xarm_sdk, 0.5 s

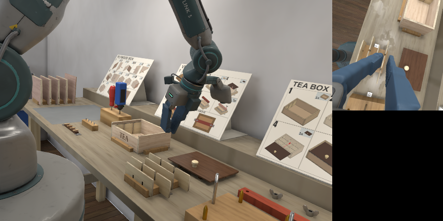R 423 -291 167, 30 30 -91, 70 -71 0, 13. Base. Camera -380 -326 398, 97 7 -22, 9 -99 9
arm.set_servo_cartesian([422.8, -291.2, 167.1, -179.8, -24.7, 44.7])
arm.set_gripper_position(121)
base.move(0.0, 0.0, 0.0)

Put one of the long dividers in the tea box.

arm.set_servo_cartesian([423.1, -290.9, 121.1, -179.9, -24.7, 44.7])
base.move(0.1, 0.1, 0.0)
